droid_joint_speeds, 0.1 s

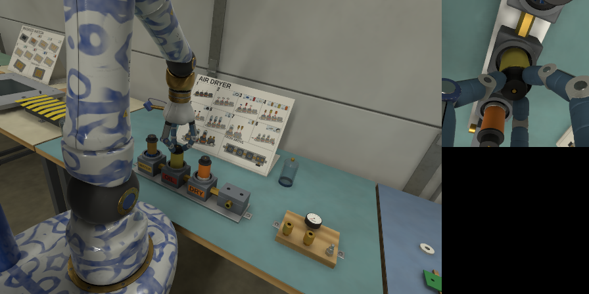R joints -4 1 11 126 0 52 25, 377 83 137, 1 0 -100, 99 -17 1, 24, tips 0 -19 145, 20 5 146, -14 15 145. Torso joints 508. Base. Camera -152 -301 510, 80 36 -48, 47 -87 13

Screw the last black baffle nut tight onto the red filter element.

[0.01, 0.00, -0.01, 0.00, 0.04, 0.01, 0.09, 0.94, 0.000, 0.012, -0.006, -0.010, -0.005, -0.006, 0.009, -0.010, -0.006, 0.000, 0.000, 0.000, 0.00]
